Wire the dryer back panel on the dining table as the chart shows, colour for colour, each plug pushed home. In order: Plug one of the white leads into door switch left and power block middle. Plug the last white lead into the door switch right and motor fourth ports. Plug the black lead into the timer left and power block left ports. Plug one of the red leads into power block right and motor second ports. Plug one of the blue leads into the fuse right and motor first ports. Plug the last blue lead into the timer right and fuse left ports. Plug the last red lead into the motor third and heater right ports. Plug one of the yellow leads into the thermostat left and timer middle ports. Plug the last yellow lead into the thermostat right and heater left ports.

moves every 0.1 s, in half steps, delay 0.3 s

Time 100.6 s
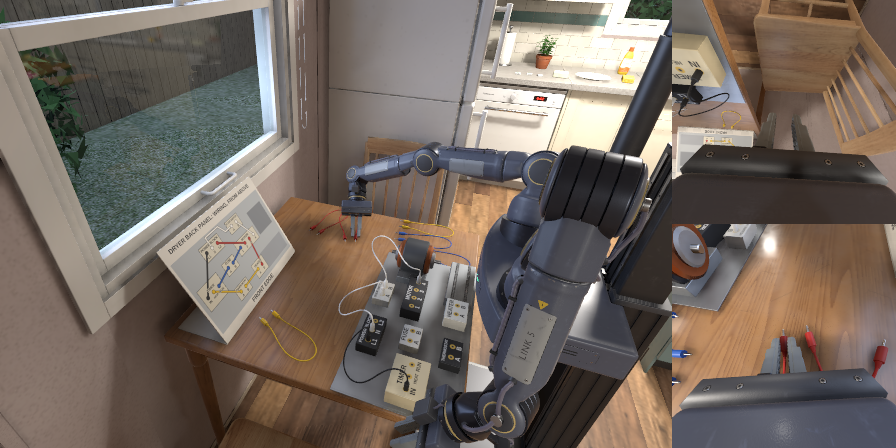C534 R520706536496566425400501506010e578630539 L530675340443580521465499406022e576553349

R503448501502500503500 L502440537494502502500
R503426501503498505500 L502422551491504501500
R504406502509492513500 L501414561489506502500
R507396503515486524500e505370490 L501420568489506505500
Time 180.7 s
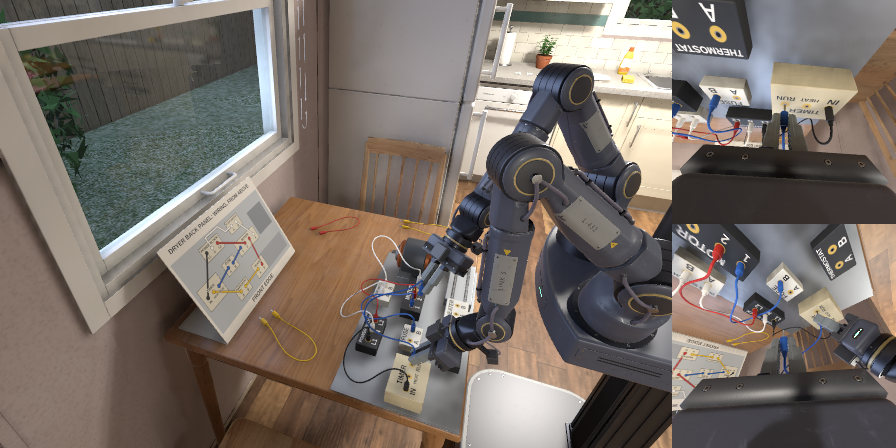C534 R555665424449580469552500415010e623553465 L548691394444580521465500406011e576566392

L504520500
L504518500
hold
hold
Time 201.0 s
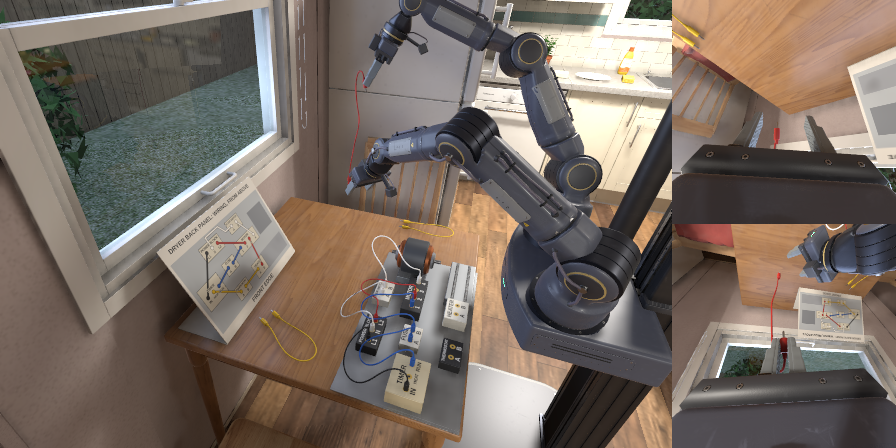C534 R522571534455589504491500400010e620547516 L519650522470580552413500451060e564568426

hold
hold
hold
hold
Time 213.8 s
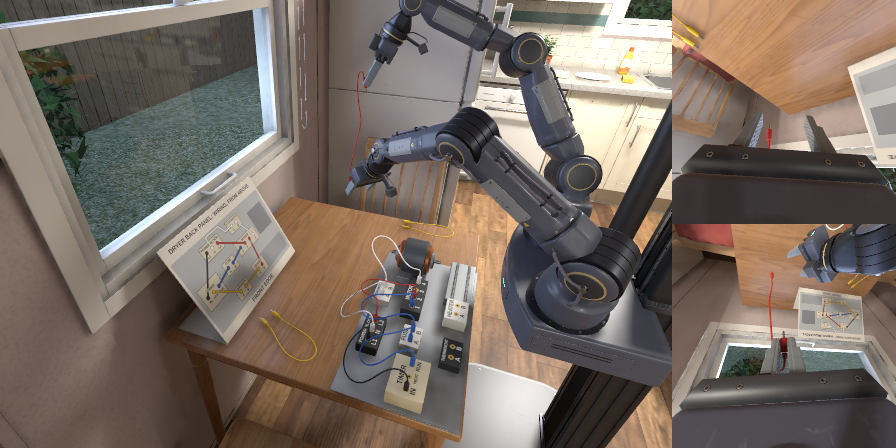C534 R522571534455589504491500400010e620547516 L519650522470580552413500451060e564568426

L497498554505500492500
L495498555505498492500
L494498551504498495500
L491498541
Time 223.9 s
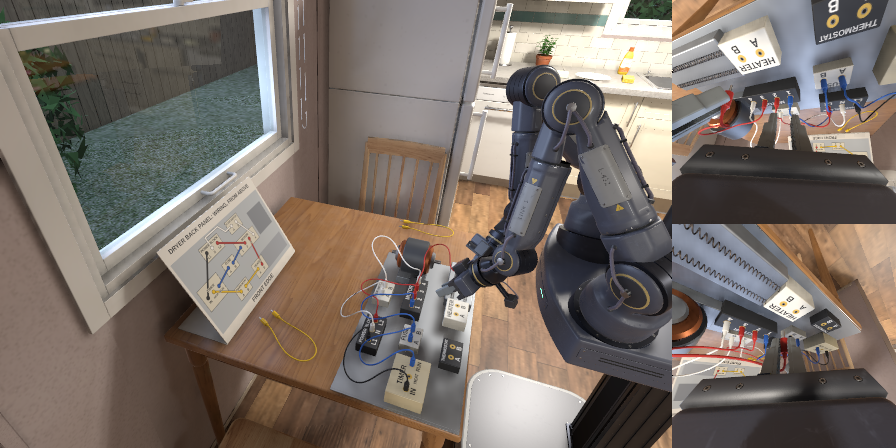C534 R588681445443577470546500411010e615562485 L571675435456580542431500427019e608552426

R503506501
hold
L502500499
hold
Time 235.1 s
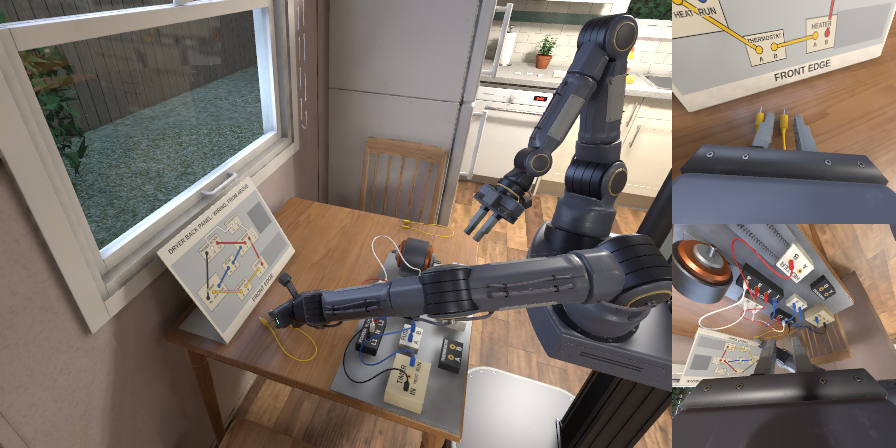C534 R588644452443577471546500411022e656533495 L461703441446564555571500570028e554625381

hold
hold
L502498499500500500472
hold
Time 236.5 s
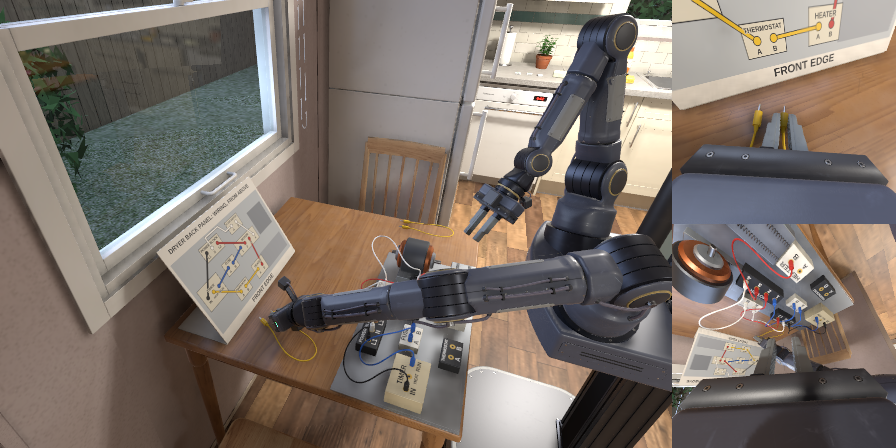C534 R588644452443577471546500411022e656533495 L461706441446564555572500570011e554628383

L507414500489512509500
L510410501481520515500
L510412501472528520500
L509414499468534525500
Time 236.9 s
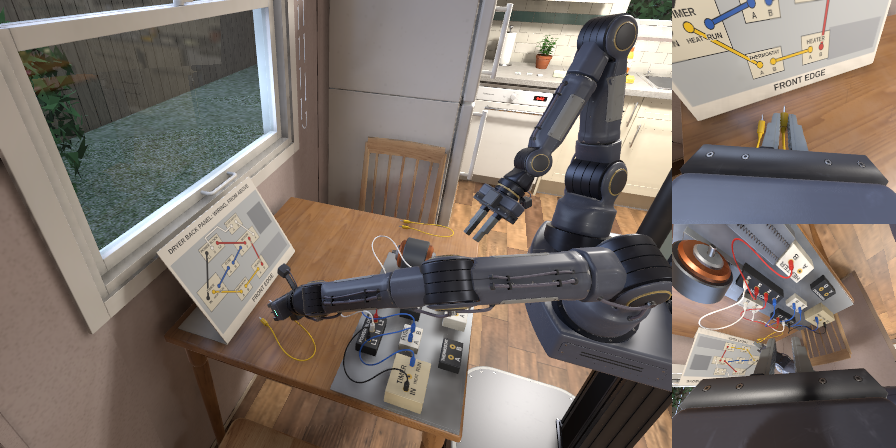C534 R588644452443577471546500411022e656533495 L461694441446564555573503568011e553618380

L509416499467536526500
L509414499466536524500
L510414501466538524500e517442501
L509418499467536523500e516452499
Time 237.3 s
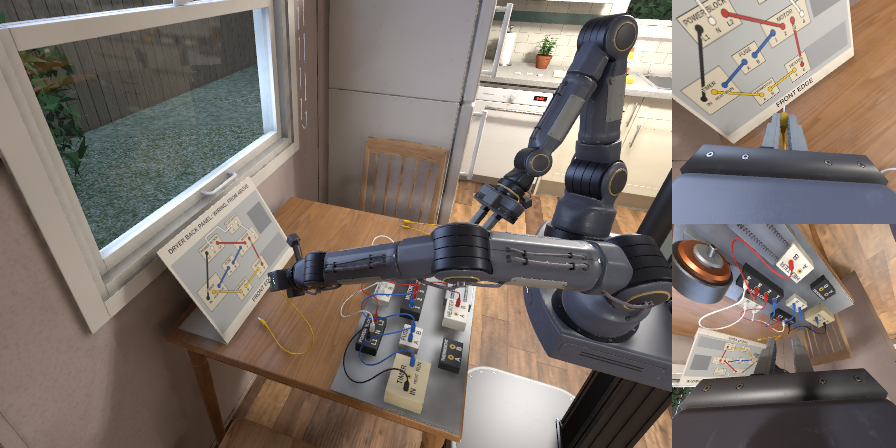C534 R588644452443577471546500411022e656533495 L463673441447567552584532543011e555597379

L512418500467536523500e517452501
L512414500466538524500
L514416500467538523500
L516418499469538522500
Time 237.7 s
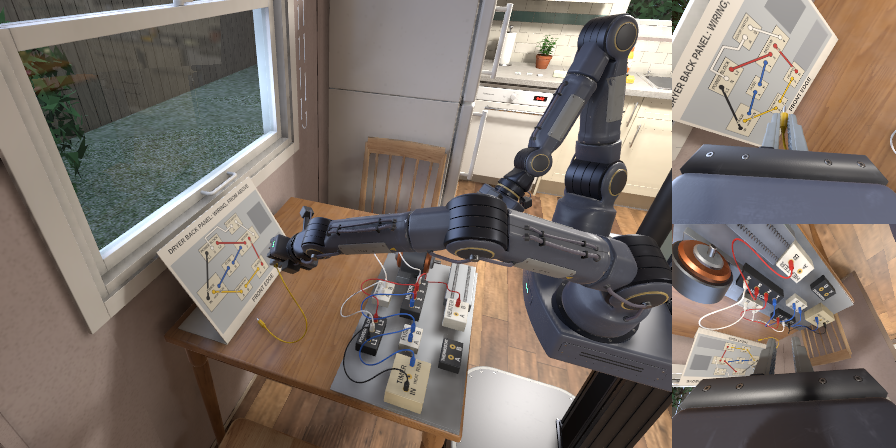C534 R588644452443577471546500411022e656533495 L464657441449571549584553512011e558587379

L518418498469540522500
L521416499466540521500
L523420499468538520500
L528418499468540520500
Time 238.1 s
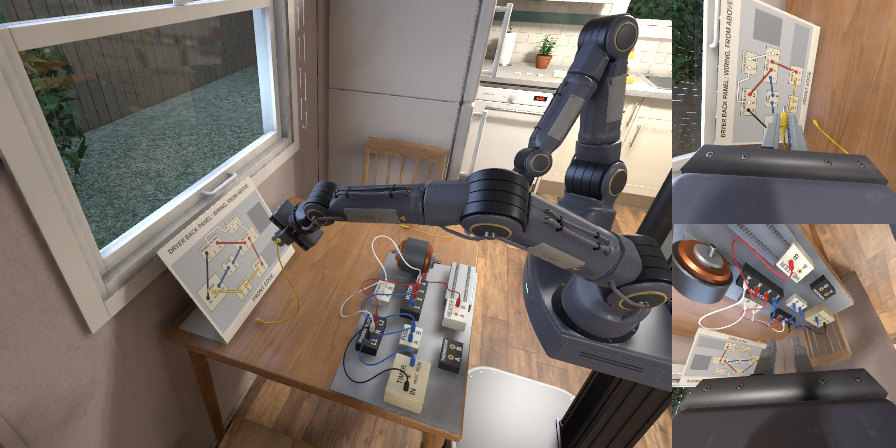C534 R588644452443577471546500411022e656533495 L467639441450574546571565473011e563576379

L531420500468542520500
R500498500 L532422498470542519500
R486500500 L537424498470540519500
R468502499500502500538 L539424499470540519500
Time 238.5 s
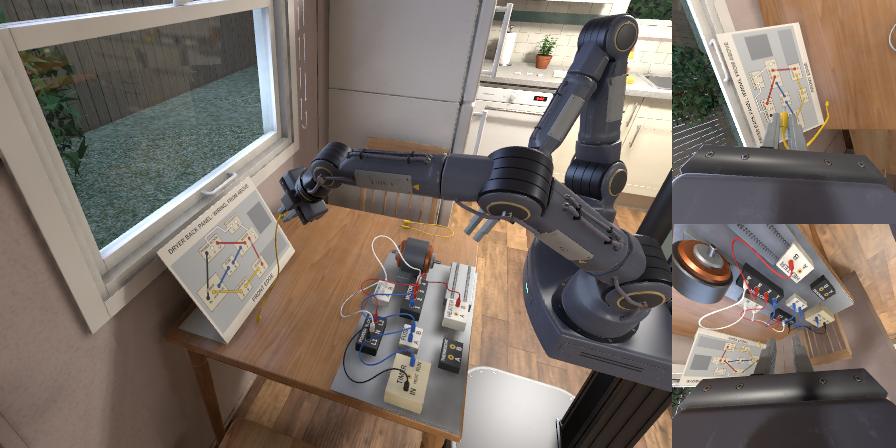C534 R588644452443577471546500411022e656533495 L473619440452577542543562435011e570565378

R440504498502504499500 L542426499469542518500
R413504498502504499500 L542428499470542517500
R396506497501504497500 L544426498470544517500e520480494
R395506498499506498500 L548430498470542517500e520480494
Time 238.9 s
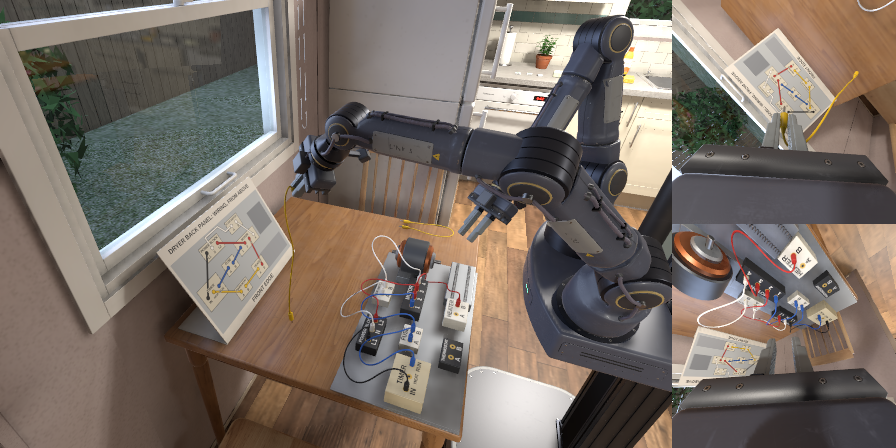C534 R583645452443577471545500411022e653534494 L480604440453579539515550415011e574559377

R392506498500506500500 L550430497470544517500
R396506497502506499500 L551430498469544515500
R395506498502506499500 L549430499469544515500
R396506497500506500500 L547436499473540513500
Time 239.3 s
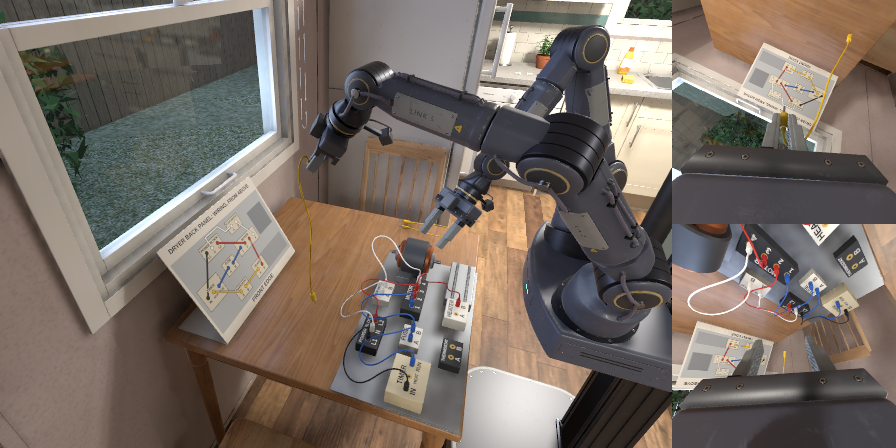C534 R560646451443578474542500409060e638538488 L490589440455582535479529406011e580554376

R395506498500506500500 L538450500480532510500
R392504498500506500500 L526464500485522507500
R395504498500504500500 L513482499493512504500
R402506498502504499500 L506494501498504501500
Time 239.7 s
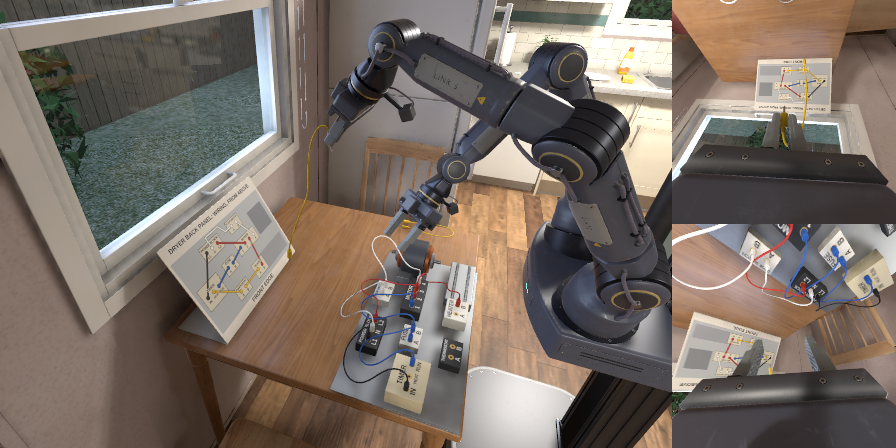C534 R536648450443579477538500407060e625546480 L500574439457584532448506415011e585549377

R423504499502504499500 L504498502
R450500499500504500500
R478498502
R494498502
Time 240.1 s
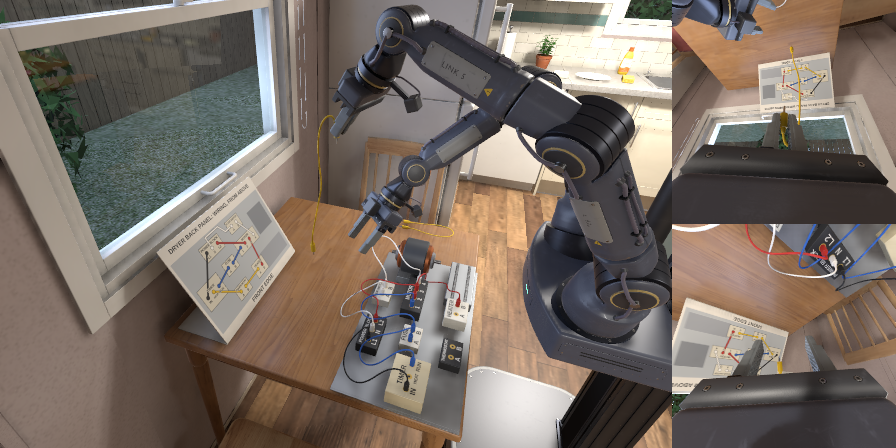C534 R511650449444580480535500406060e609560471 L501572439457585531442500419011e586548377

hold
L503498501
hold
hold
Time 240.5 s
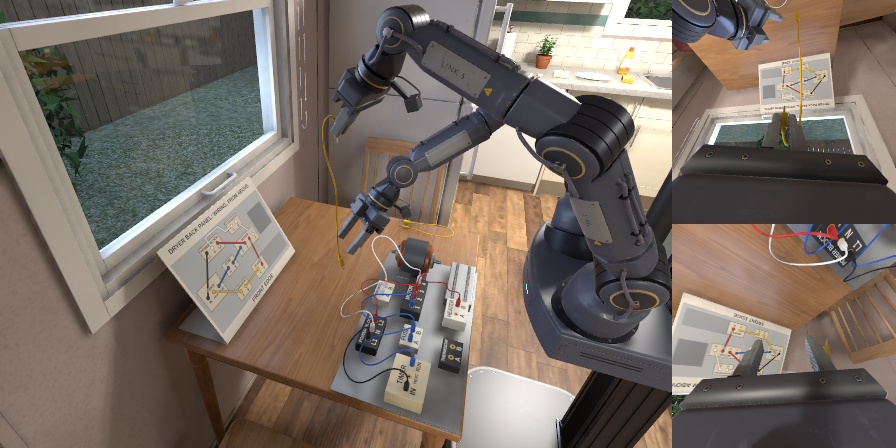C534 R508650449444580480533500406060e607562471 L502571439457585531442500419011e586548377

R504496502
L506498501
R502498503
L504498502
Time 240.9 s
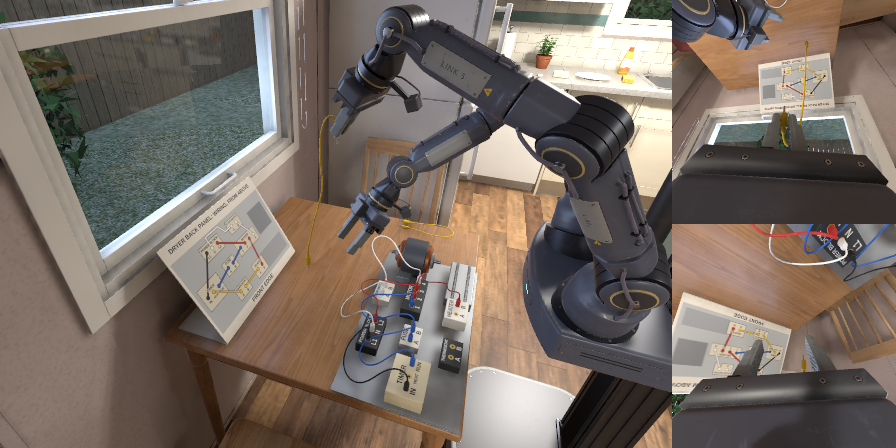C534 R508650449443580480534500406060e607562471 L502571439457585531442500419011e586548377

hold
hold
hold
hold
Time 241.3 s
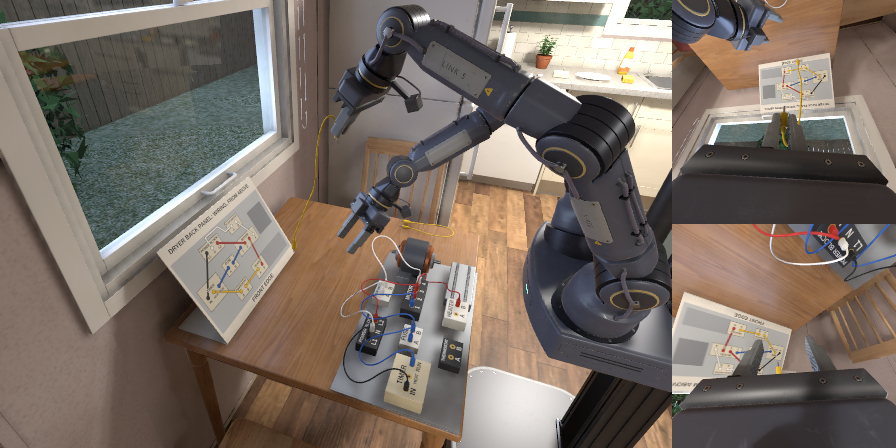C534 R508650450443580480534500406060e607562471 L502571439457585531442500419011e586548377

hold
hold
hold
hold
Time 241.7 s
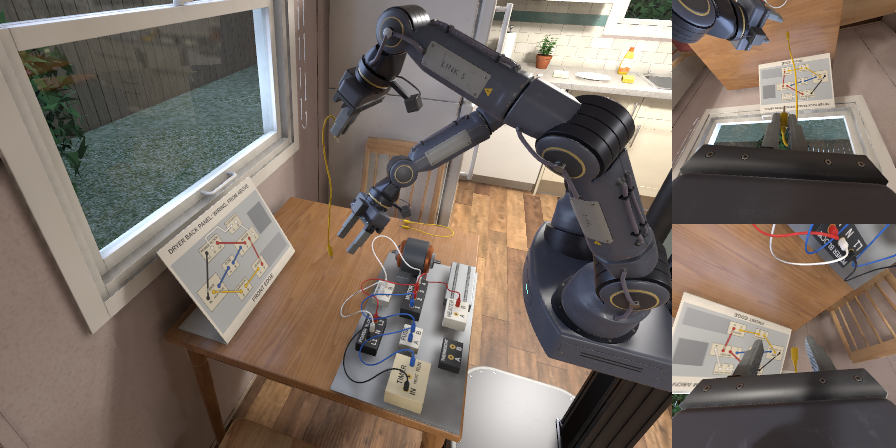C534 R508650450443580480534500406060e607562471 L502571439457585531442500419011e586548377

hold
hold
hold
hold
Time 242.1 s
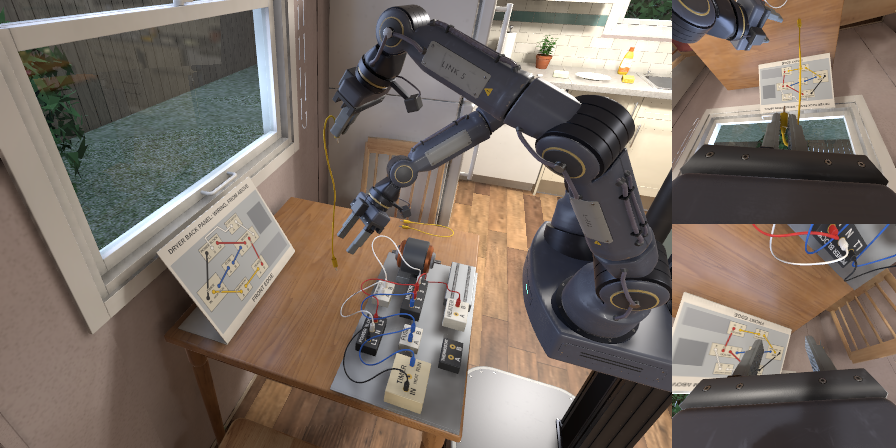C534 R508650450443580480534500406060e607562471 L502571439457585531442500419011e586548377

hold
hold
hold
hold
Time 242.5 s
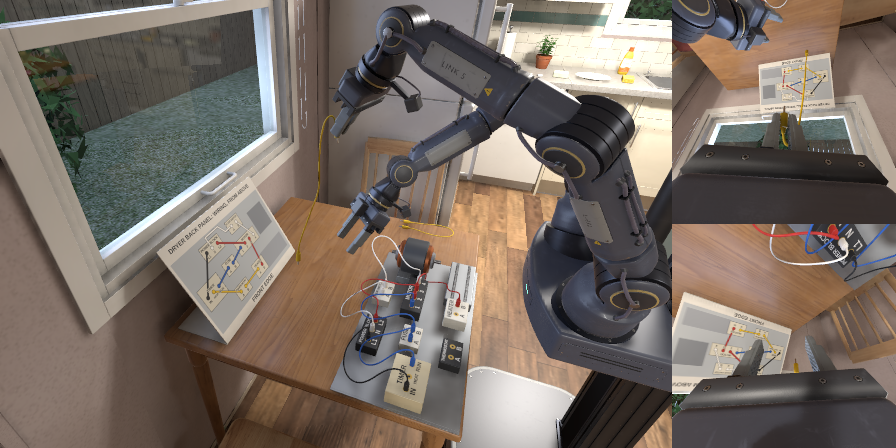C534 R508650450443580480534500406060e607562471 L502571439457585531442500419011e586548377

hold
hold
hold
hold
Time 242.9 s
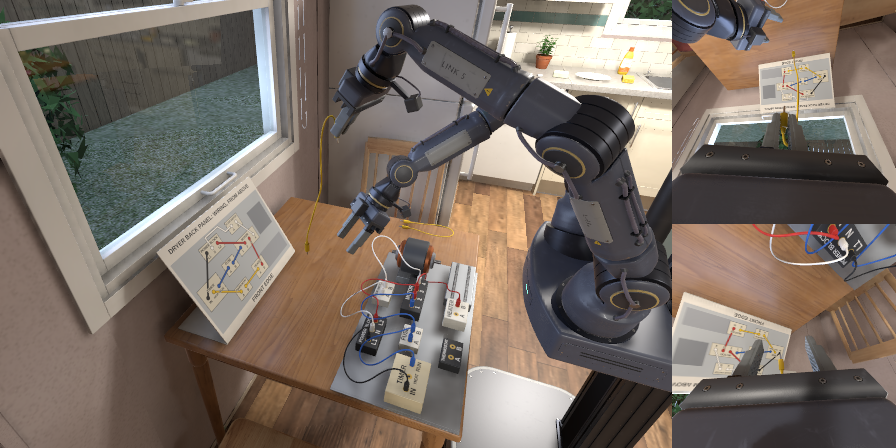C534 R508650450443580480534500406060e607562471 L502571439457585531442500419011e586548377

hold
hold
hold
hold
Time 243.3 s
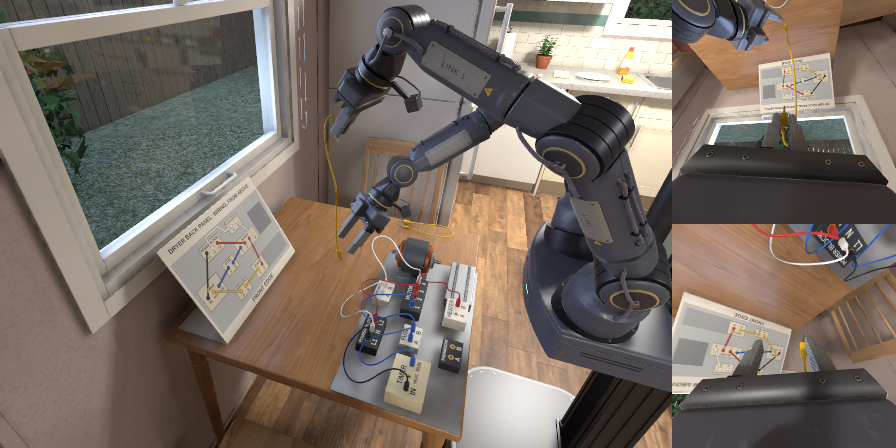C534 R508650450443580480534500406060e607562471 L502571439457585531442500419011e586548377

hold
hold
hold
hold
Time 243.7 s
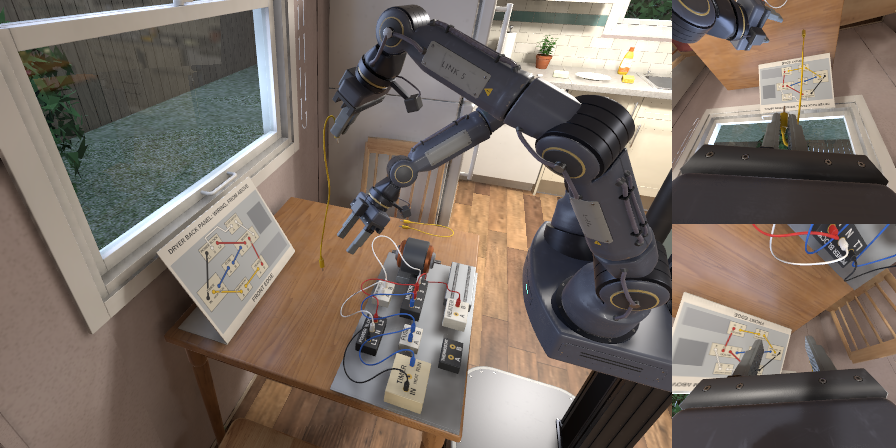C534 R508650450443580480534500406060e607562471 L502571439457585531442500419011e586548377

hold
hold
hold
hold
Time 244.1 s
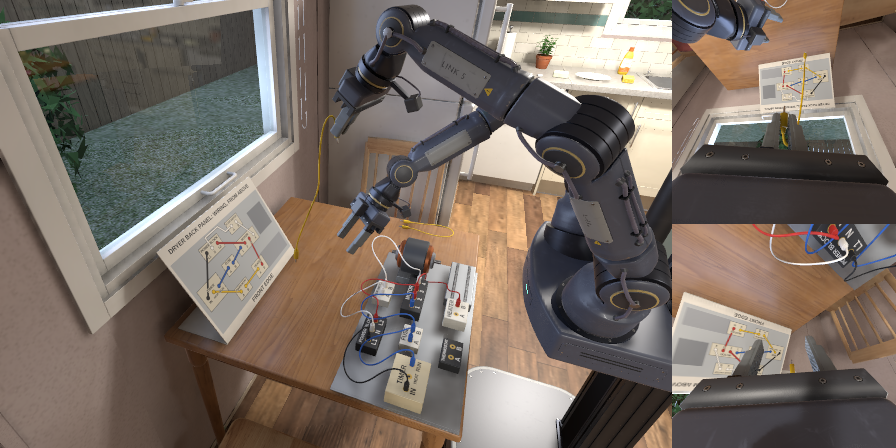C534 R508650450443580480534500406060e607562471 L502571439457585531442500419011e586548377

hold
hold
hold
hold
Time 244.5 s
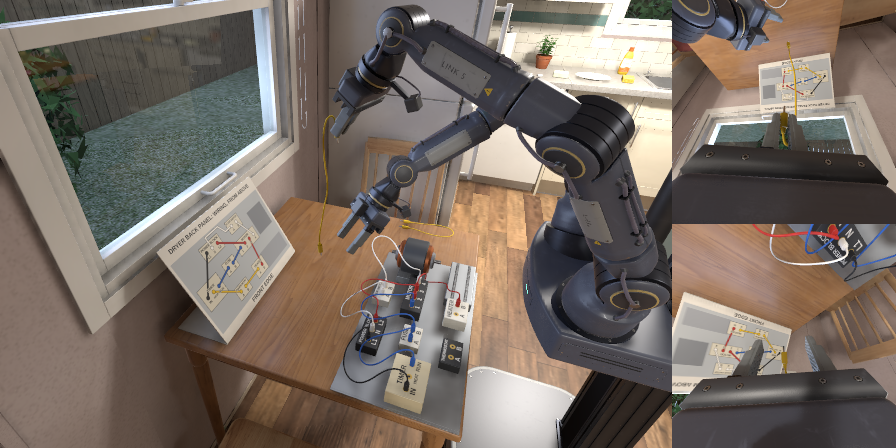C534 R508650450443580480534500406060e607562471 L502571439457585531442500419011e586548377

hold
hold
hold
hold
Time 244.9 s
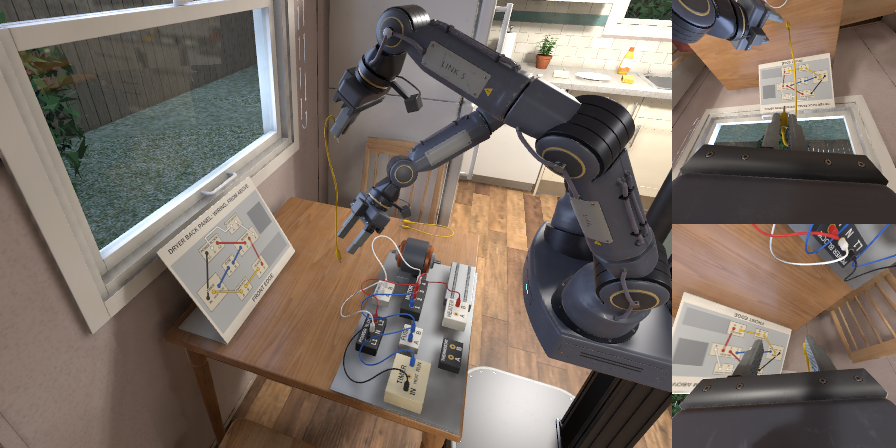C534 R508650450443580480534500406060e607562471 L502571439457585531442500419011e586548377

hold
hold
hold
hold
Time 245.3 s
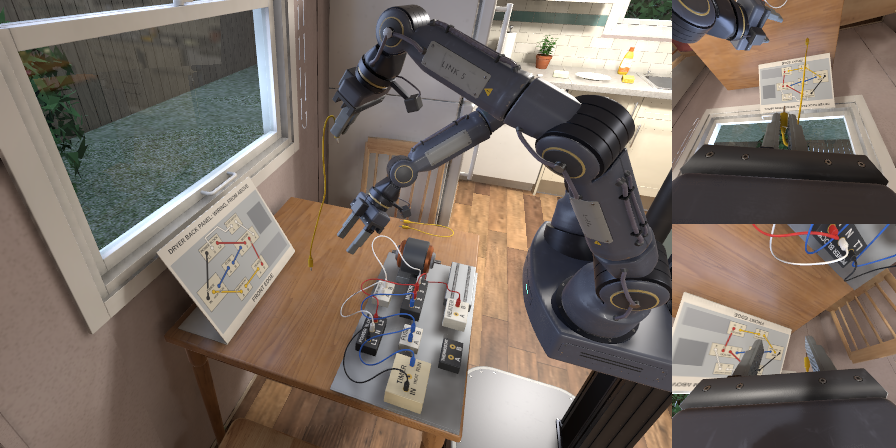C534 R508650450443580480534500406060e607562471 L502571439457585531442500419011e586548377

hold
hold
hold
hold
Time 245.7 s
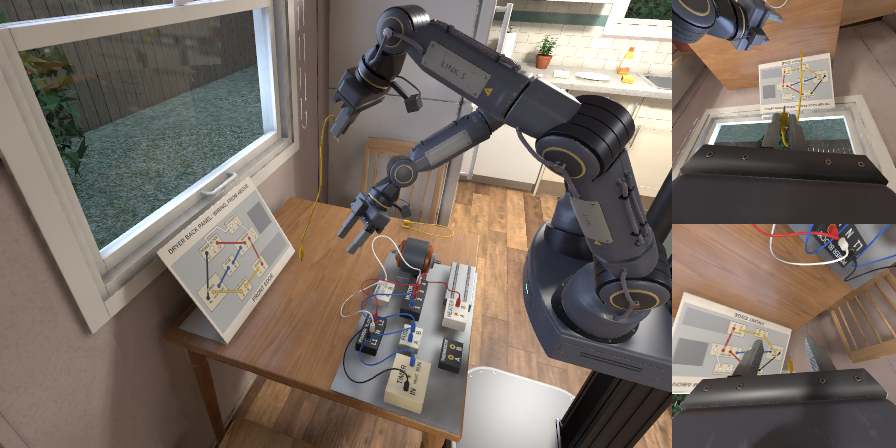C534 R508650450443580480534500406060e607562471 L502571439457585531442500419011e586548377

hold
hold
hold
hold
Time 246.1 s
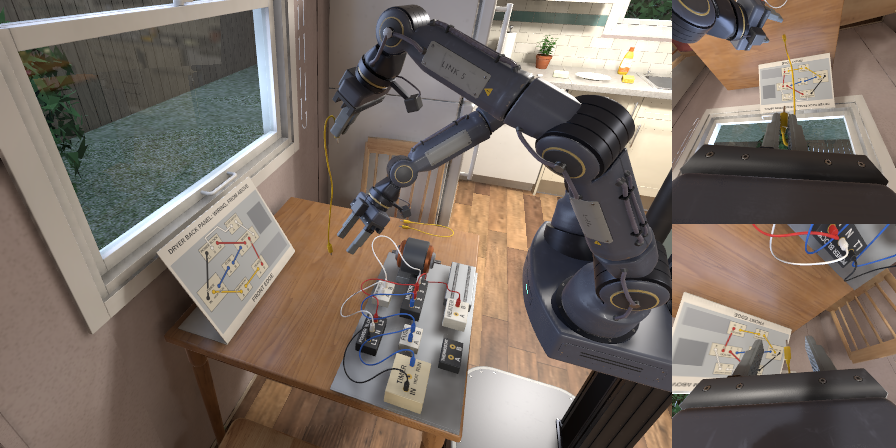C534 R508650450443580480534500406060e607562471 L502571439457585531442500419011e586548377

hold
hold
hold
hold
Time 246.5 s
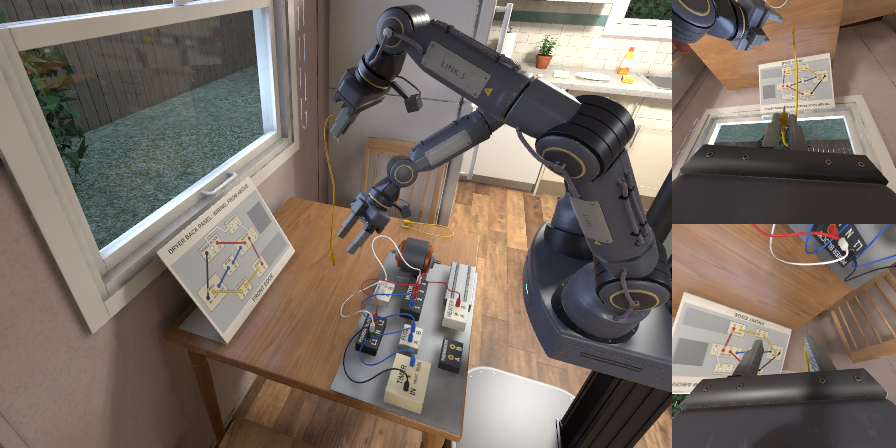C534 R508650450443580480534500406060e607562471 L502571439457585531442500419011e586548377

hold
hold
hold
hold
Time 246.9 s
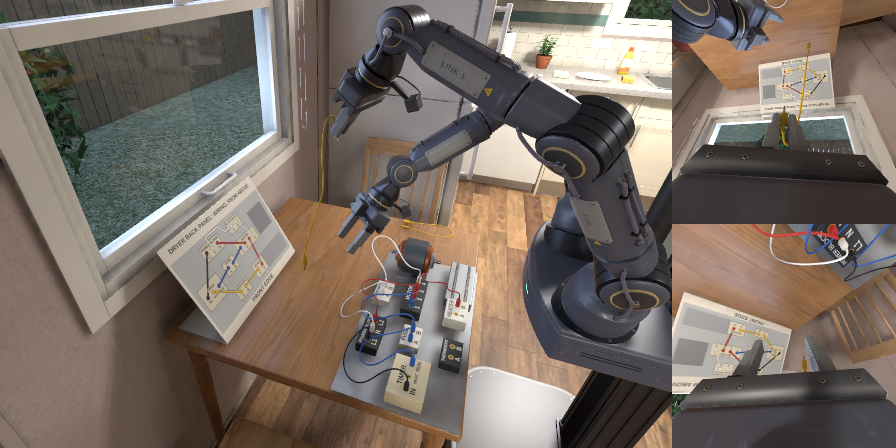C534 R508650450443580480534500406060e607562471 L502571439457585531442500419011e586548377

hold
hold
hold
hold
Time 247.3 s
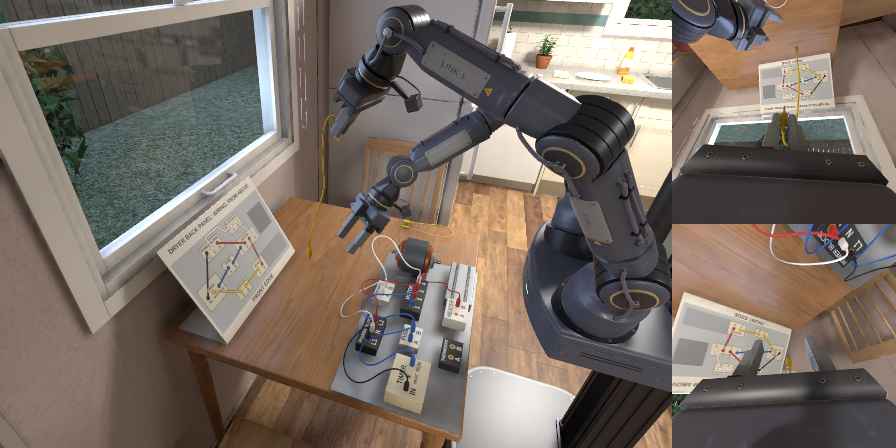C534 R508650450443580480534500406060e607562471 L502571439457585531442500419011e586548377

hold
hold
hold
hold
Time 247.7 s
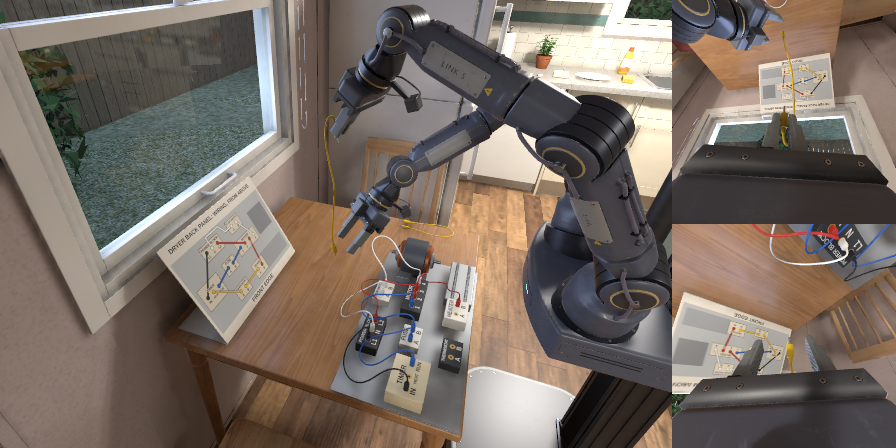C534 R508650450443580480534500406060e607562471 L502571439457585531442500419011e586548377

hold
hold
hold
hold
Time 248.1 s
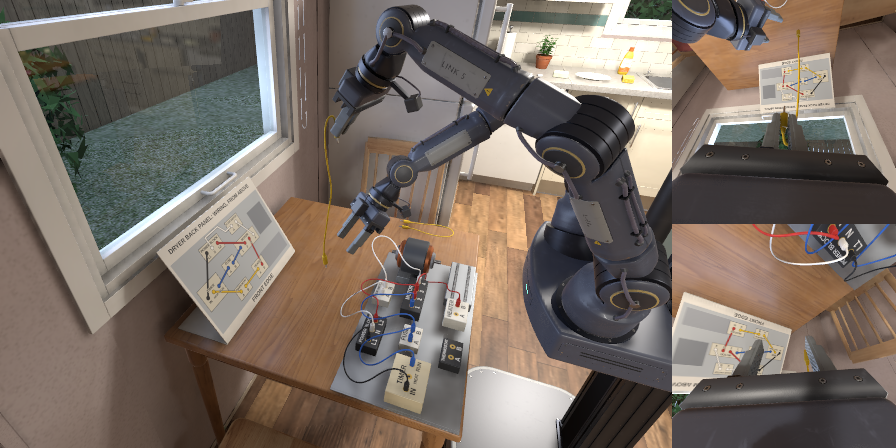C534 R508650450443580480534500406060e607562471 L502571439457585531442500419011e586548377

hold
hold
hold
hold
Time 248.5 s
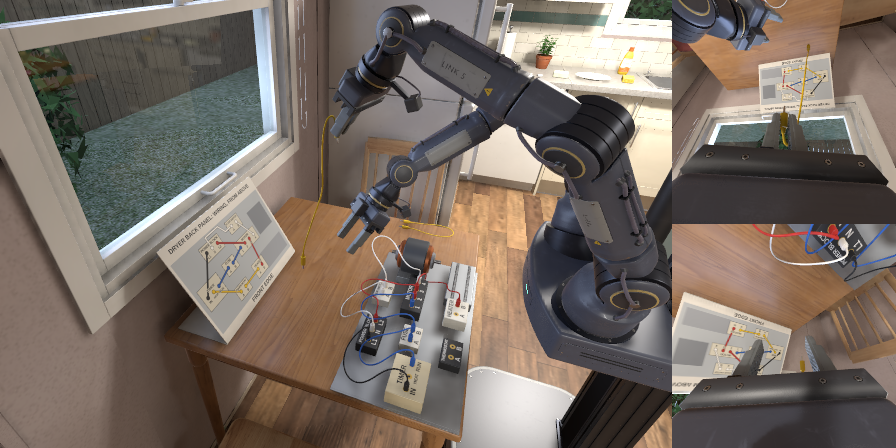C534 R508650450443580480534500406060e607562471 L502571439457585531442500419011e586548377

hold
hold
hold
hold
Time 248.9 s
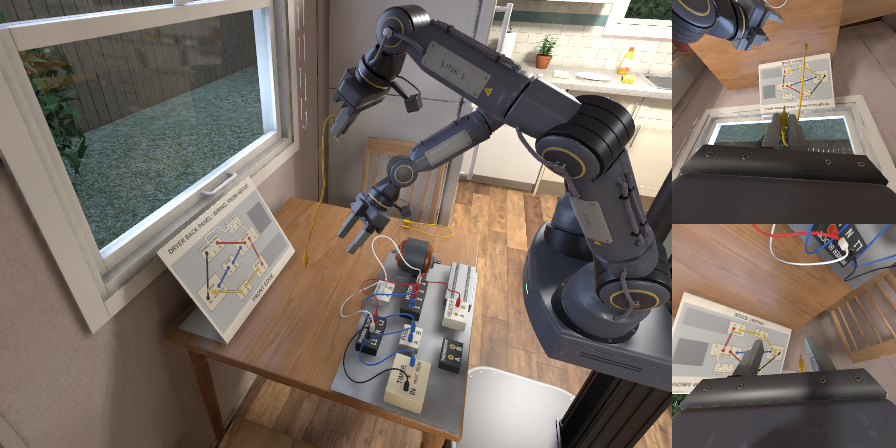C534 R508650450443580480534500406060e607562471 L502571439457585531442500419011e586548377

hold
hold
hold
hold
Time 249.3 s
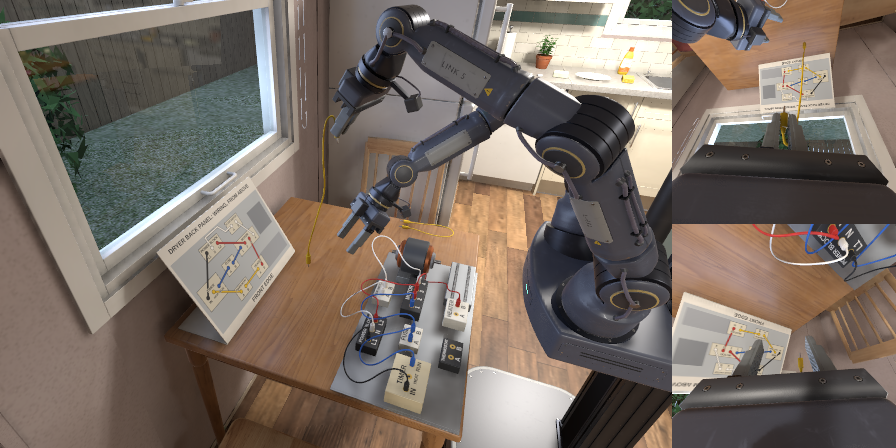C534 R508650450443580480534500406060e607562471 L502571439457585531442500419011e586548377

hold
hold
hold
hold
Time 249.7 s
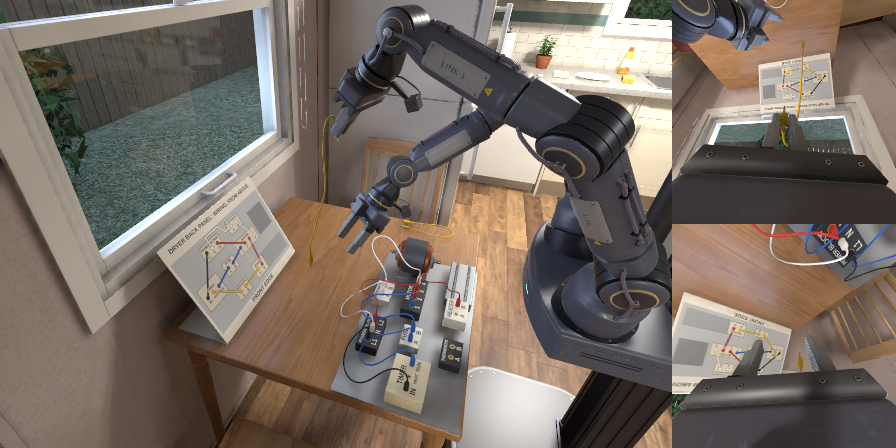C534 R508650450443580480534500406060e607562471 L502571439457585531442500419011e586548377

hold
hold
hold
hold
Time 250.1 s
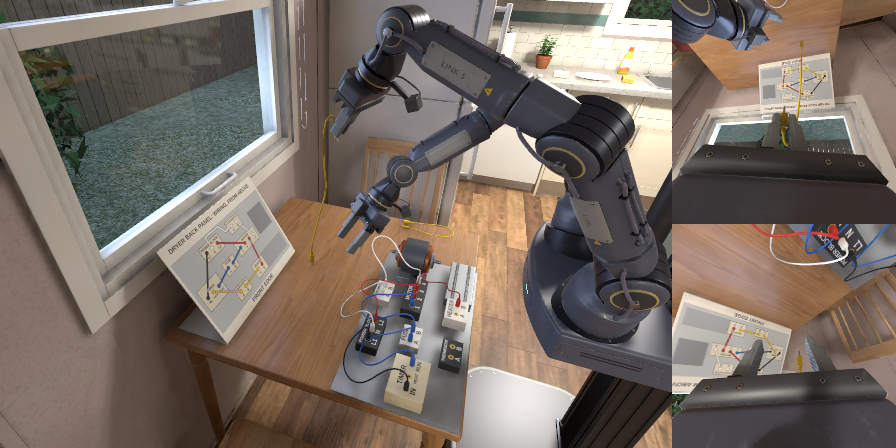C534 R508650450443580480534500406060e607562471 L502571439457585531442500419011e586548377

hold
hold
hold
hold
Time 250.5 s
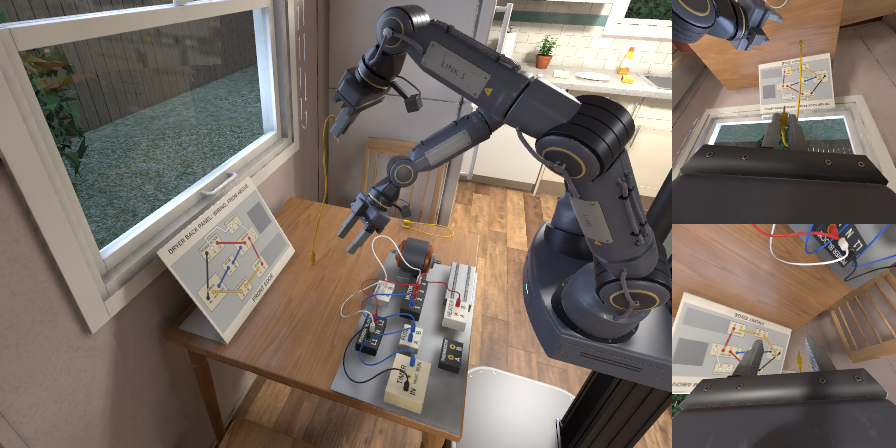C534 R508650450443580480534500406060e607562471 L502571439457585531442500419011e586548377

hold
hold
hold
hold
